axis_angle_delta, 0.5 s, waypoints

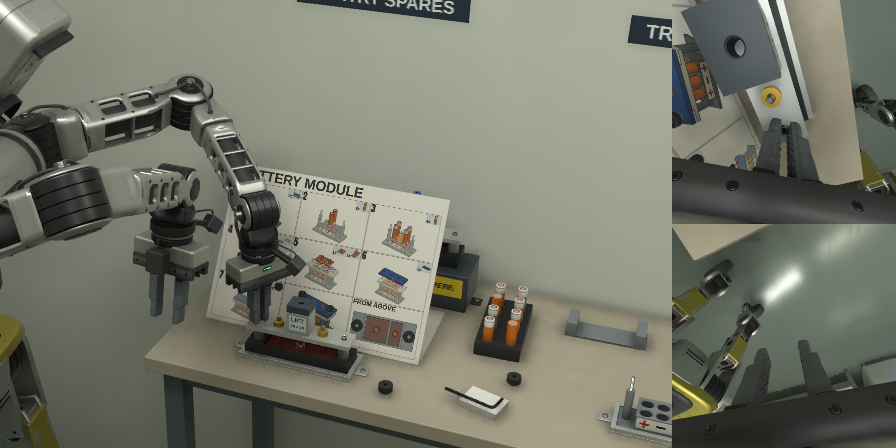R 348 27 196, -5 -17 -98, 95 -30 0, 32. L 443 235 75, -1 0 -100, -64 -77 0, 8. Base. Camera 842 -1295 1078, -15 88 -46, 98 18 3

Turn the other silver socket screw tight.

right position: 0.0 0.0 0.0
left position: 0.0 0.0 0.2; rotation: -0.08 -0.28 0.96 1.0; gripper: 1.9
base: 0.0 0.0 0.0
